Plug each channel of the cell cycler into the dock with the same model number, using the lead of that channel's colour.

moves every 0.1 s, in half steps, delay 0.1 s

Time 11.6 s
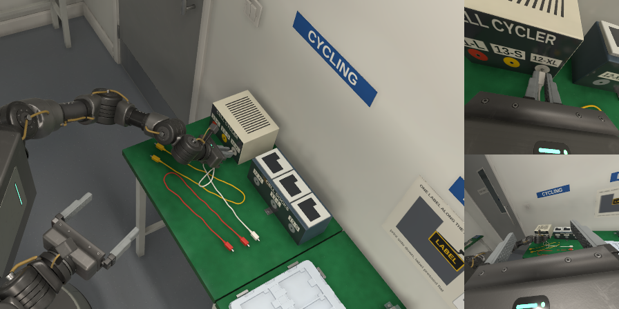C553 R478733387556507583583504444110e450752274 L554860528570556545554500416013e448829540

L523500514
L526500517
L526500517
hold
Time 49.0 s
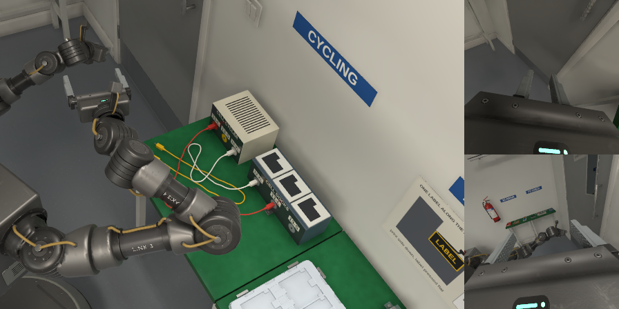C553 R453734480462507592592504538110e532752395 L437830609529555578594500465034e358835537

R529518535496494496460
R545544551495490493460
R551568555493488493460
R551586555491486493460
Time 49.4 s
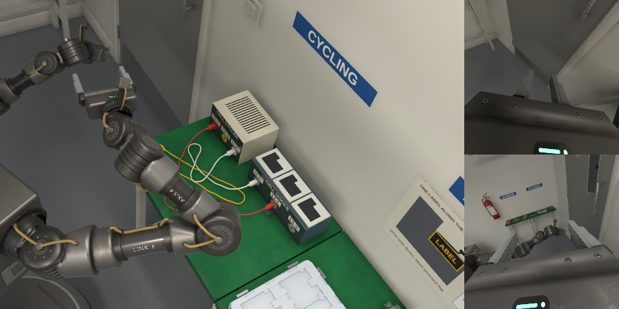C553 R457737485459510591591503541093e533759396 L437830609529555578594500465034e358835537

R547592551491486491460
R543596547491486491470
R542600545491488491500
R542600545491488491500
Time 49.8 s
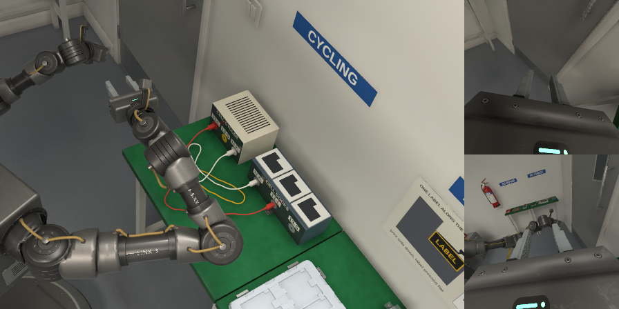C553 R467754496451518586587501549036e536775398 L437830609529555578594500465034e358835537

R540602544491486491500
R538600542493486491500e497542508
R538602542491486491500
R538602542491488491500
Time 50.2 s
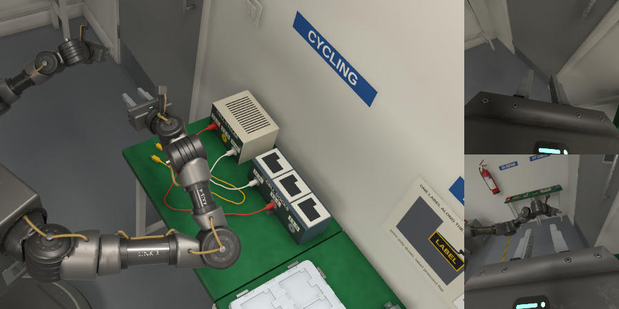C553 R475774504445526579582499557035e535786399 L437830610529555578594500465034e358835537

R536602542491488491500
R536604540491488491500
R536604540491486491500
R534604540491486491500
